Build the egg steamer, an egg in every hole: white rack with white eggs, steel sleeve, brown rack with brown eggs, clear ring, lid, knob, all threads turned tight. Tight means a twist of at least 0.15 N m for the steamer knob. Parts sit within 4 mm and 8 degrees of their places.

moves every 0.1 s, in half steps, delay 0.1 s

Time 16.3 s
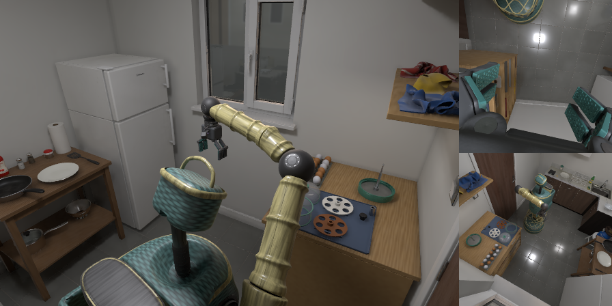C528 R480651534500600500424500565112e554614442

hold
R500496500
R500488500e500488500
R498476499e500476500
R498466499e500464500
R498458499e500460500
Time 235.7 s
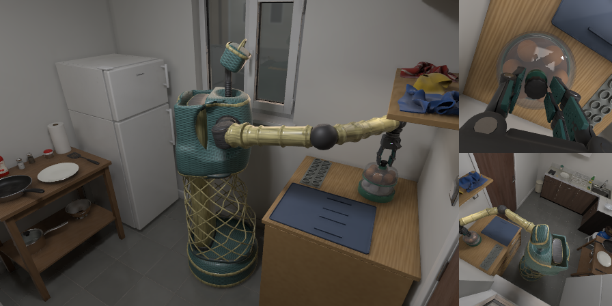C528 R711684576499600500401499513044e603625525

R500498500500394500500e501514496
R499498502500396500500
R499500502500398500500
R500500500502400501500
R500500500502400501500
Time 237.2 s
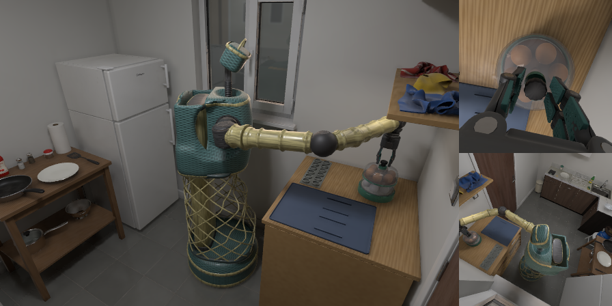C528 R711684576500600500595500468044e603633523

R502500501500398500500
R499498502500400500500
R499498502500400500500
R500500500499400502500
R500500500499400502500e503512502
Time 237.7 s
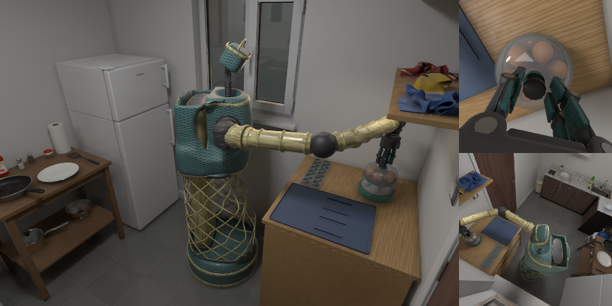C528 R711684576500600500586500551044e604634523

R499500502500400500500
R499500502500398500500
R500498500500400500500
R499498502500408500500
R499500502500418500500
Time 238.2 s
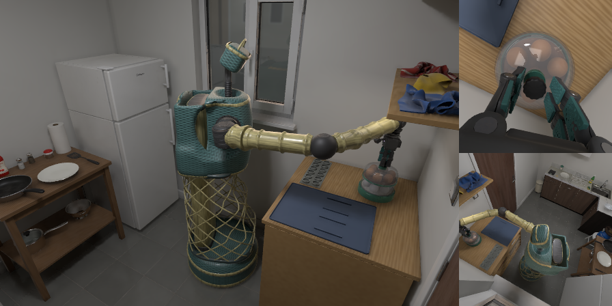C528 R711684576500600500512500599044e604636523

R500500500500446500500
hold
hold
hold
R499498502500500500460
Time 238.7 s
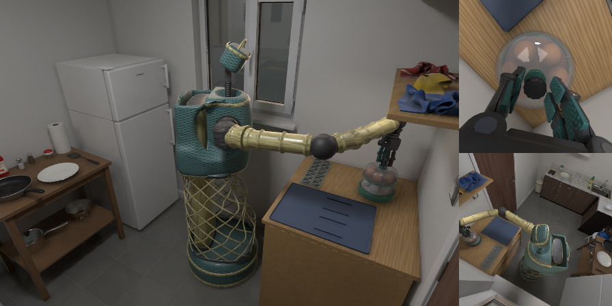C528 R711684576500600500488500599044e604636523

R499498502500500500460
R499500502500500500460
hold
R500500503500512500500
R500500503500540500500
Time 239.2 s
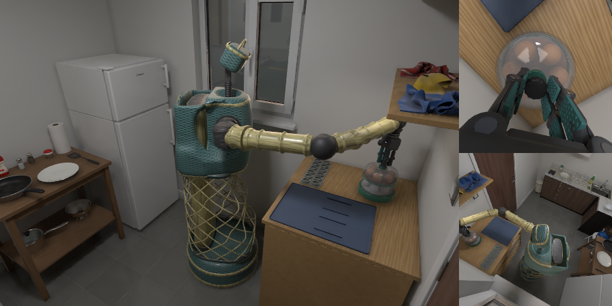C528 R711684576500600500492500600033e604636523

R500500503500568500500e502502501
R499500504500588500500
R499500504500598500500
R499500504500600500500
R499500504500600500500
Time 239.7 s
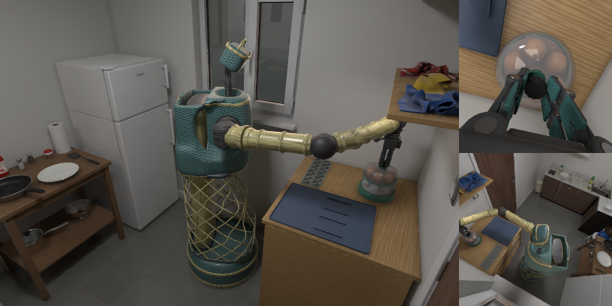C528 R711684576500600500565500576033e603635523

R499500504500602500500e502502501
R499500504500602500500
R501500506500602500500
R501500506500602500500
R501500506500602500500
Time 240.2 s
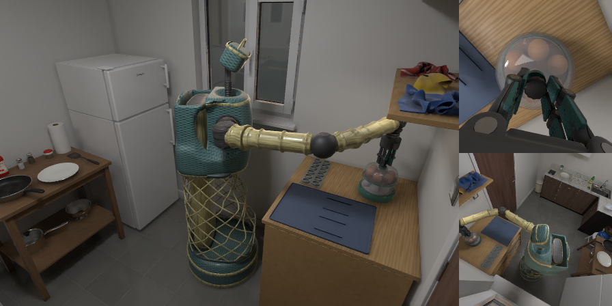C528 R711684576500600500600500493033e603634523

R501500506500602500500
R501500506500602500500
R502500504500600500500
R502500504500602500500e500498503
R502500504501602498500
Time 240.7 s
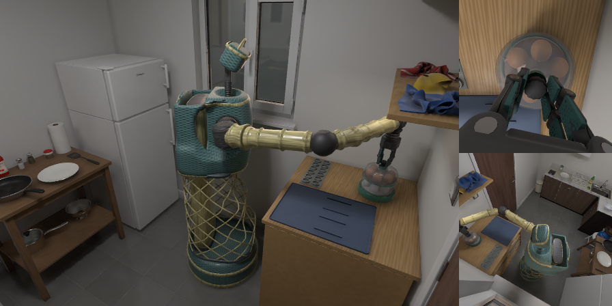C528 R710684576499600500553500415033e603632523

R502500504500602497500
R502500504498602499500
R502500504498602499500
R502500504498602499500e500494503
R502500504498602499500
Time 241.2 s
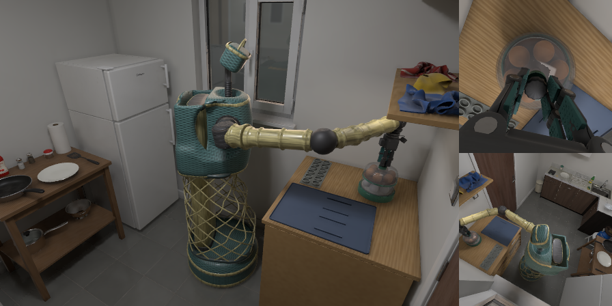C528 R710684576499600500462500407033e603630523

R503500502498604499500
R503500502498606499500
R503500502498608499500
R502500501500602500500e500492503
R502500501500588500500
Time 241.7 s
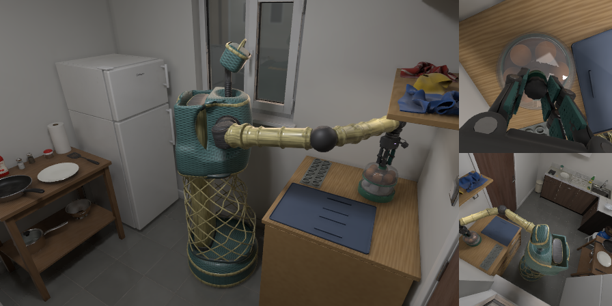C528 R711684576500600500402500478033e603627524

R500500503500564500500
R500500503500534500500
hold
hold
R500500503500502500519
